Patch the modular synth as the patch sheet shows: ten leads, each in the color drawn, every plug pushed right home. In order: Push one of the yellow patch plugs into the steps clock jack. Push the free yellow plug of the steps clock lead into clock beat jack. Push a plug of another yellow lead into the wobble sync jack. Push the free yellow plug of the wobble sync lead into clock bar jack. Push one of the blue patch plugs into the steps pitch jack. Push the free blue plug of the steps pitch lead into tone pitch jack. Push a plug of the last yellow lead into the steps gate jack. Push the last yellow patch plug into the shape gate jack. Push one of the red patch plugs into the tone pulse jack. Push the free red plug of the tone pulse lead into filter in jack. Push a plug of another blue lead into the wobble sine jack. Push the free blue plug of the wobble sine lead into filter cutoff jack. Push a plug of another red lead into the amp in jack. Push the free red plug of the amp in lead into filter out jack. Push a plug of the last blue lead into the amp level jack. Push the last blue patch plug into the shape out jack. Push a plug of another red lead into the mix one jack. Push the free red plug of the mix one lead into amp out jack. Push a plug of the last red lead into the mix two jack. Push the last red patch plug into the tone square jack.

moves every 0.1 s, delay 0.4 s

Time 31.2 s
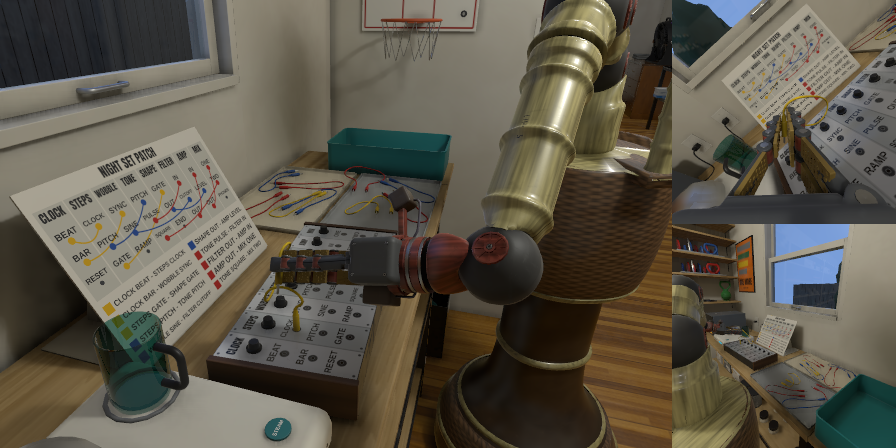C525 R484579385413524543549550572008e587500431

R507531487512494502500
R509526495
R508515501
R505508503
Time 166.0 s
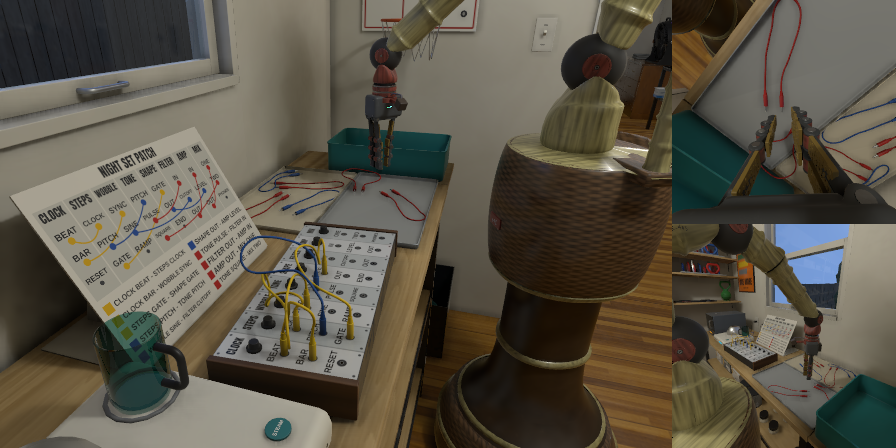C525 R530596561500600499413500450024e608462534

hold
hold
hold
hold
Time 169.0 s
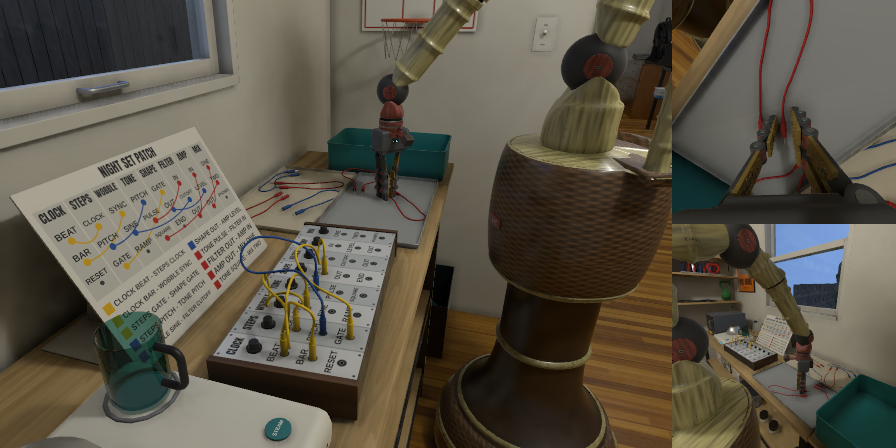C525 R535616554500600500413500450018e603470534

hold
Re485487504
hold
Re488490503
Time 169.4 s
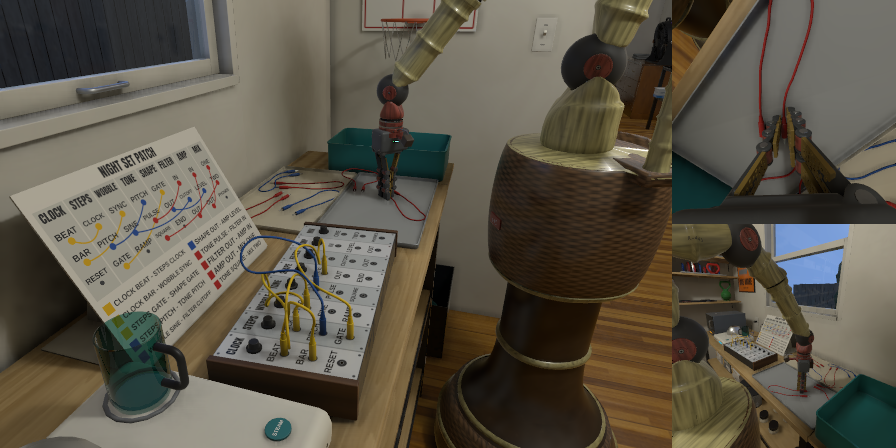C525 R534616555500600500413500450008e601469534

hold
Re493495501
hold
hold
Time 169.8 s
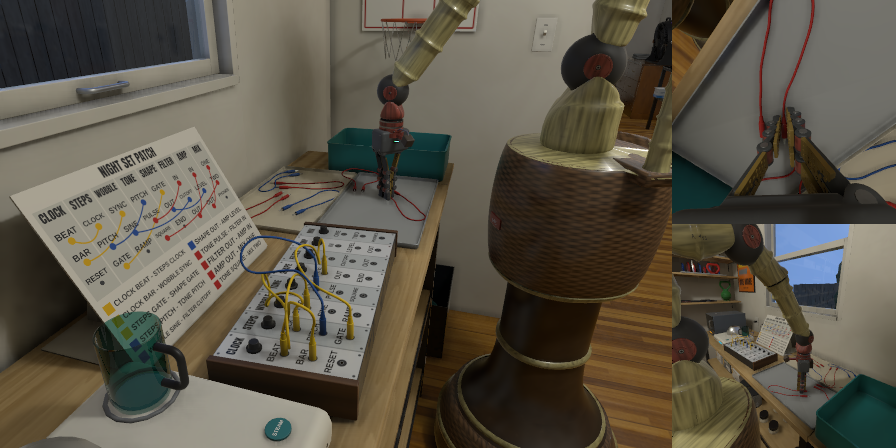C525 R535616554500600500413500450008e600467535

R501490500
R501478500
R500459500
R501443499
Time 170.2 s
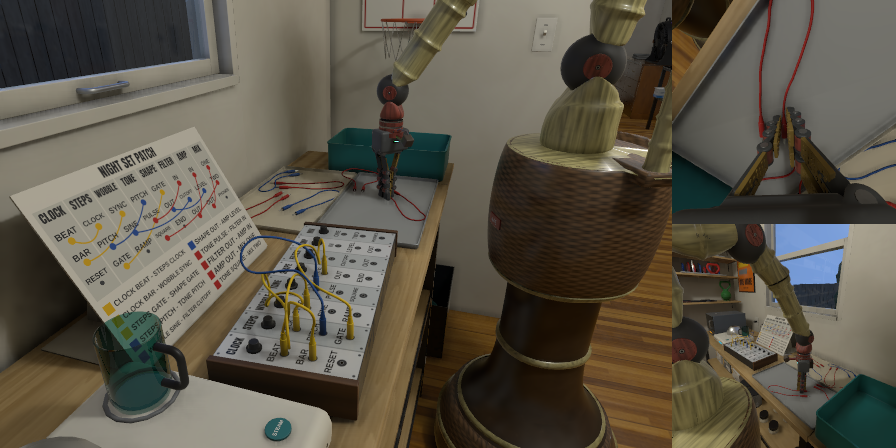C525 R535616555500600500413500450007e598466535

R501434499500498500500
R501432499501495499500
R500432498501490499500
R499431497501486498500
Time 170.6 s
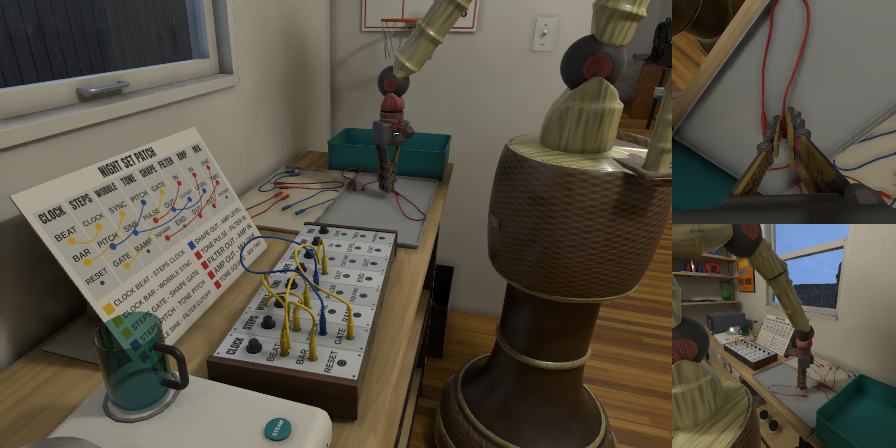C525 R535608555500600500413500450007e602461534

R500431496501481498500
R500431496502478498500
R501432495502474498500e521484491
R500432493503471497500e519487492
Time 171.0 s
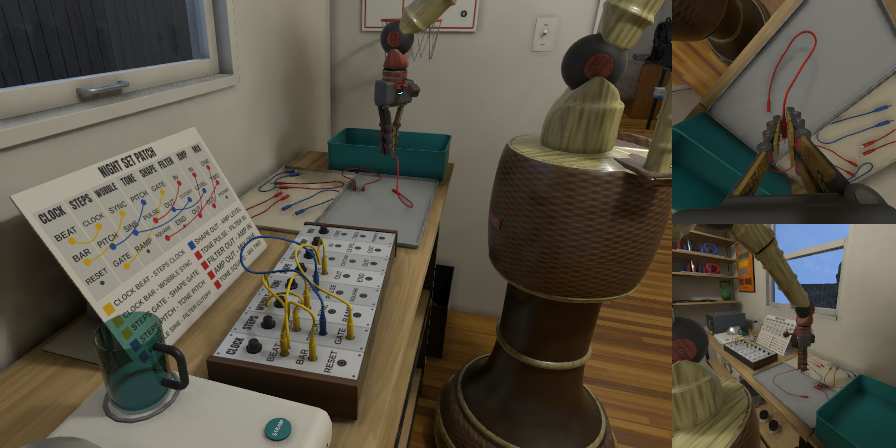C525 R535578554499600501418500442007e618446529

R500432492504466497500e517489493
R499432491504462497500
R499434489505459496500
R499435487505457496500
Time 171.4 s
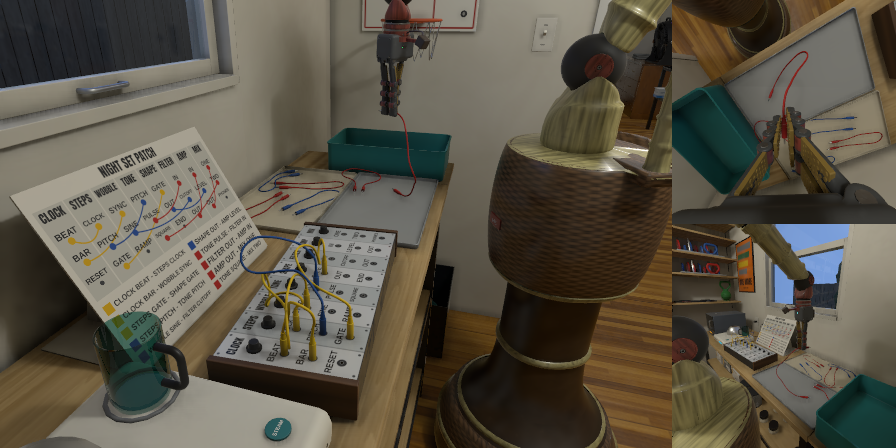C525 R535551552500600504441503419007e629439525

R498441481506457495500
R497449475506457495500
R496462468507457495500
R496474463507457495500
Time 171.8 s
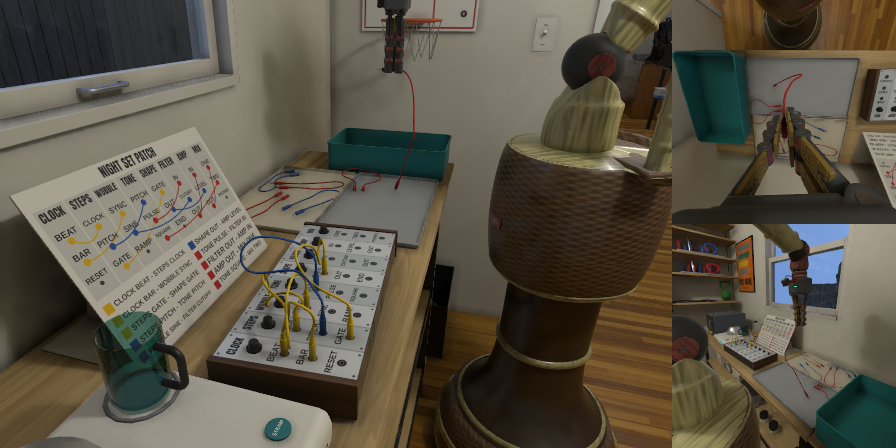C525 R534524548500599511491511401007e636434522

R496486459507457496500
R496494455507457495500
R496498450508458495500e498502499
R494499445509459495500e494502498
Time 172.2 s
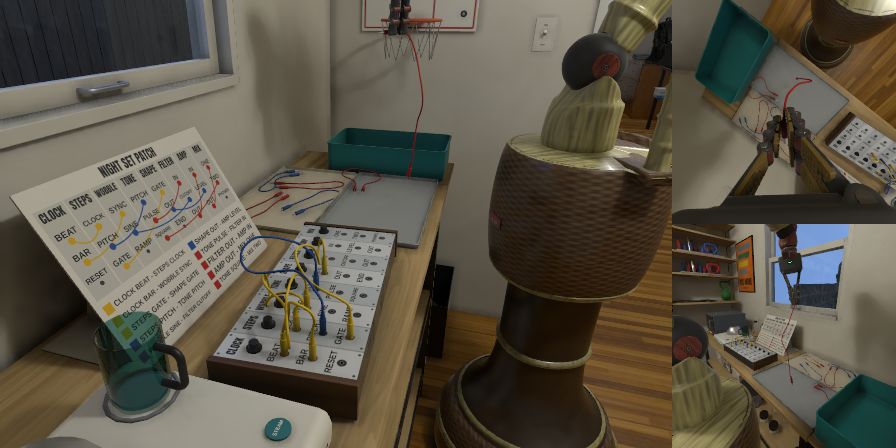C525 R533506539497598518543518412007e639431521

R493499440510459495500e491502496
R493498437510459495500e487500493
R494499436510460495500e485501490
R493499436510463496500
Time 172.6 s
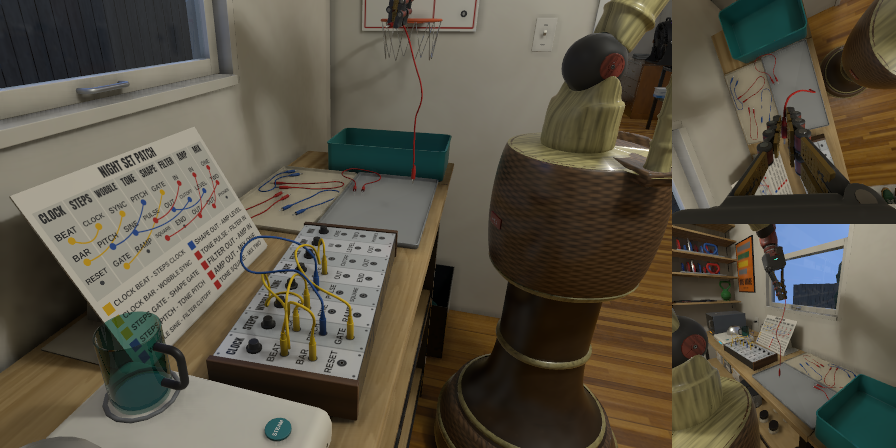C525 R531503517489596528590521462007e640431521

R493499437509467496500
R493499439508471496500
R494499446507475497500
R496499455506479498500
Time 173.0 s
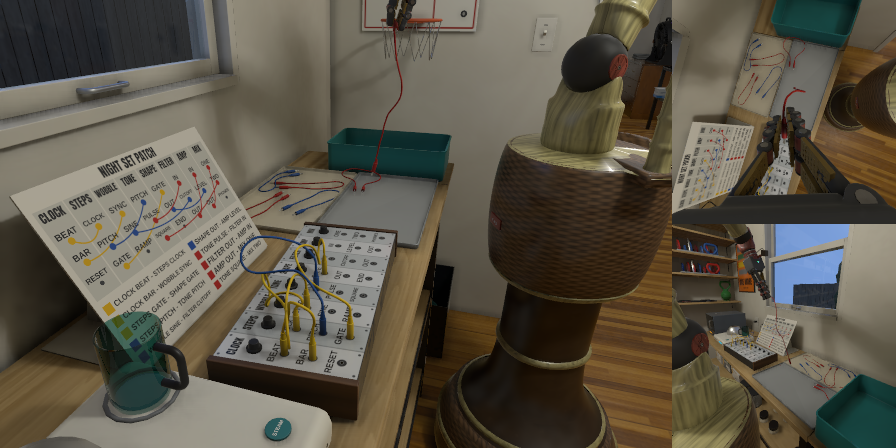C525 R528503490478592534597516521007e635431517

R497498464505483499500
R497497469504486499500
R497499473503489499500
R498499476502493499500
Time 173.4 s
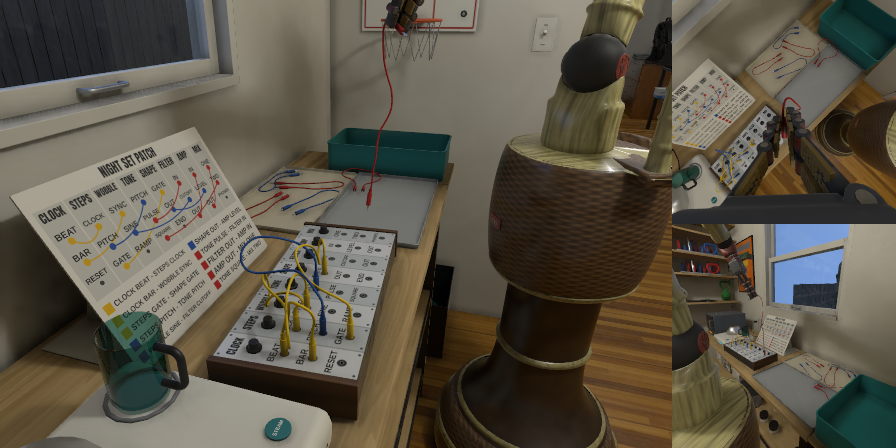C525 R526503466469588535581506558007e627431508

R499499484501497500500
R500498491
R501498498
hold
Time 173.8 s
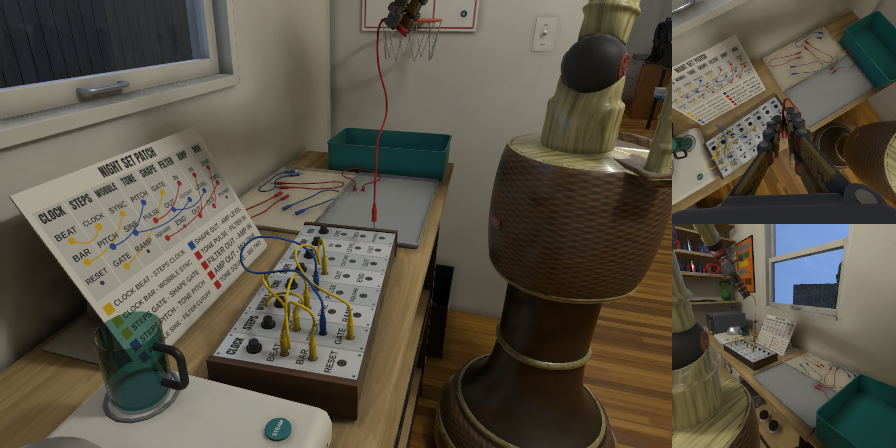C525 R525503453464587534569500572007e623432502

hold
hold
hold
hold
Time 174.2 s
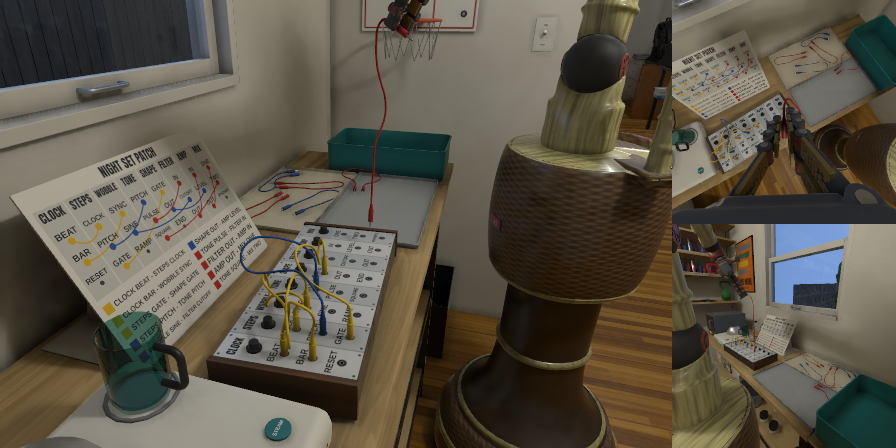C525 R524503448463587534568500573007e623432501

R501498502
R502498503
hold
hold
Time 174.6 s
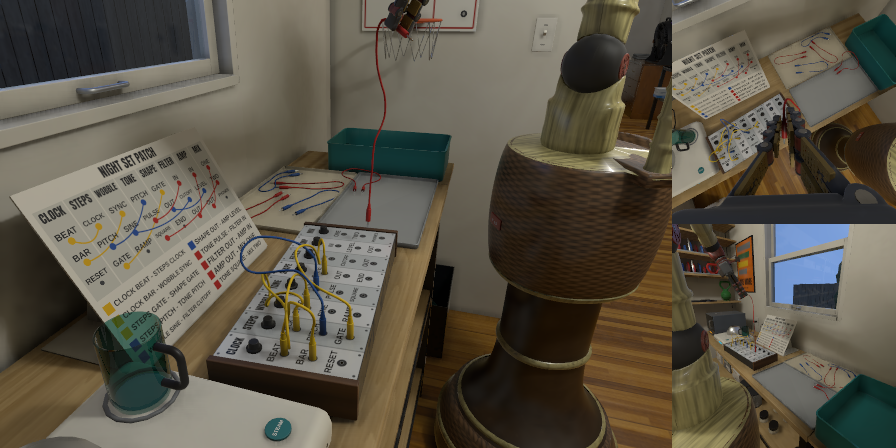C525 R524503449463587534568500573007e622432501

R501498502
hold
hold
hold
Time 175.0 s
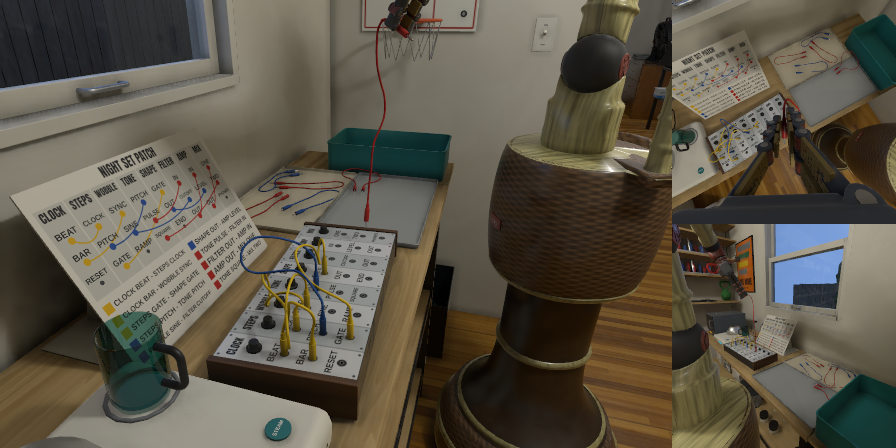C525 R525503449463587534568500573007e623432501

hold
hold
hold
hold
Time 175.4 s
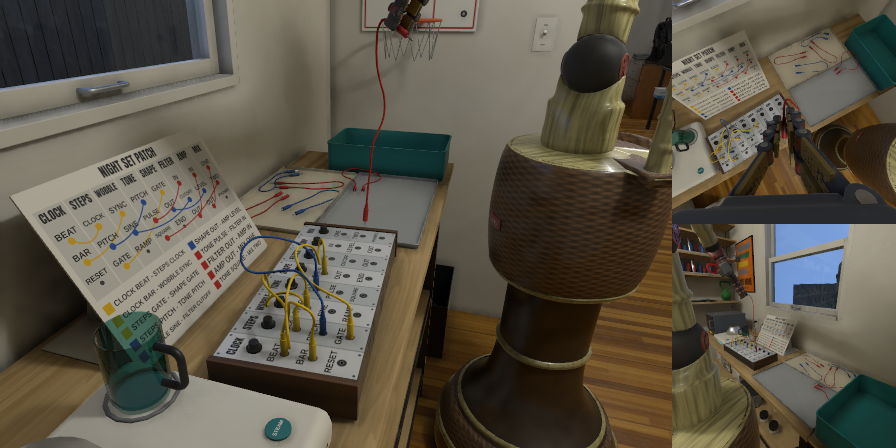C525 R524503449463587534568500573007e623432501

R501502498
R501507492
R500516478
R497524464500499500500
R492529451501497503500
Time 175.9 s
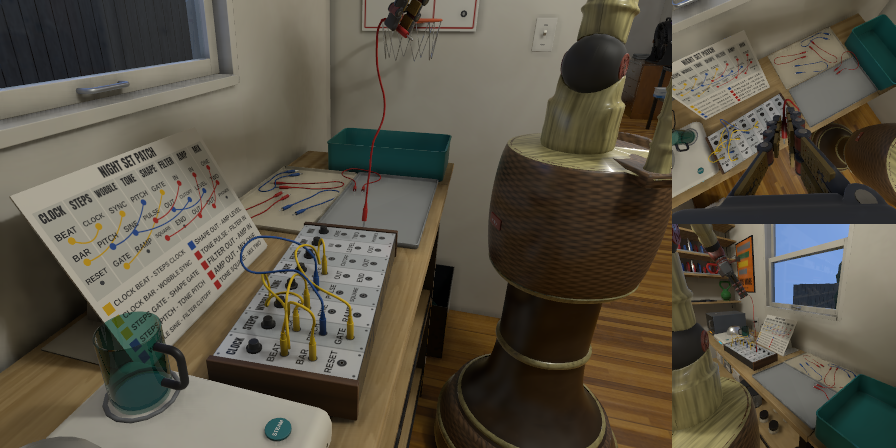C525 R524503449463587534568500573007e623432501

R487529445502495507500
R486528443505490515500
R486529445508485521500
R487536452510481525500
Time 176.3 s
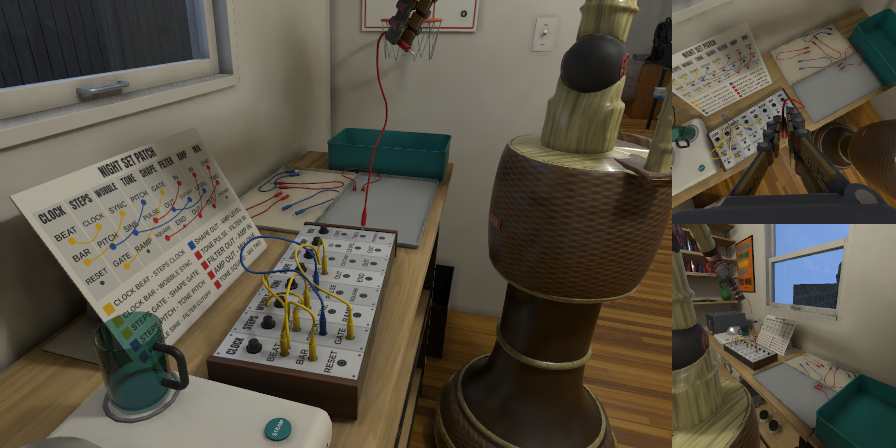C525 R524511438463586534568499574007e616437490

R487545462510480527500
R488555480510480527500
R491562495510481526500
R493564506510481526500
